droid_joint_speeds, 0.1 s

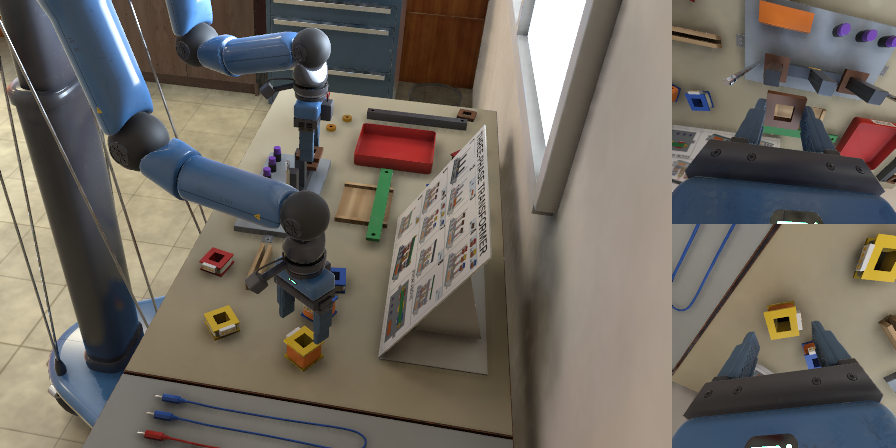R joints 19 12 80 0 -92 -74, 489 -356 869, 0 0 -100, -83 56 0, 74. L joints -25 2 108 1 -110 25, 410 60 956, 0 -1 -100, 0 100 -1, 49. Torso joints 801. Base. Camera 648 -1117 1672, -12 79 -61, 98 17 4

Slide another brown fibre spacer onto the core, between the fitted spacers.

[0.00, 0.01, -0.02, 0.00, 0.01, 0.00, 0.21, 0.29, -0.33, 0.21, 0.00, 0.11, -0.29, 0.59, 0.000, 0.000, 0.000, 0.00]
